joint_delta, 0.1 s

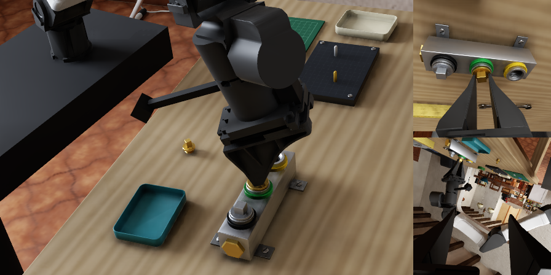R joints 41 -82 164 22 74 -18, 203 -134 167, 53 81 -25, -85 48 -24, 75. L joints 20 43 66 57 104 43, 516 150 67, 31 15 -94, -43 91 1, 18. Camera 871 -354 606, -51 61 -61, 82 56 -12

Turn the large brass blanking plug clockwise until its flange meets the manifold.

L500502496503499500483
